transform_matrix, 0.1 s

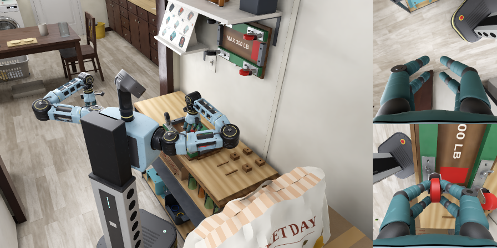R 353 -199 155, 0 0 -100, 89 -46 0, 12, tips 18 -13 129, 19 15 131, -19 15 130, -19 -13 130. L 232 450 164, 0 0 -100, -75 -66 0, 19, tips 18 17 131, 19 -18 131, -19 -18 131, -19 17 131. Base. Camera -831 -819 1129, 72 40 -57, 49 -87 1
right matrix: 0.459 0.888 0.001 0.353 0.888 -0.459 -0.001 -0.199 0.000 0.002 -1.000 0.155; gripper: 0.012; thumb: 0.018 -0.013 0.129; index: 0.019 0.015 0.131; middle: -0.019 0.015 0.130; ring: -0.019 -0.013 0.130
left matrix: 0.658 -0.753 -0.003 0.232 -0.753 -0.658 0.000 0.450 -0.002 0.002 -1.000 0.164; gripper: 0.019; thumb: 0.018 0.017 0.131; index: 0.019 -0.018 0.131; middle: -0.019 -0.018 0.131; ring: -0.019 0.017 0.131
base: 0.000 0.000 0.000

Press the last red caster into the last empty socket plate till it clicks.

right matrix: 0.460 0.888 0.005 0.350 0.888 -0.460 0.002 -0.203 0.004 0.004 -1.000 0.156; gripper: 0.000; thumb: 0.018 0.026 0.101; index: 0.019 -0.037 0.072; middle: -0.019 -0.035 0.074; ring: -0.019 0.035 0.076
left matrix: 0.659 -0.752 0.001 0.228 -0.752 -0.659 0.003 0.446 -0.002 -0.003 -1.000 0.166; gripper: 0.018
base: -0.028 -0.010 -0.057
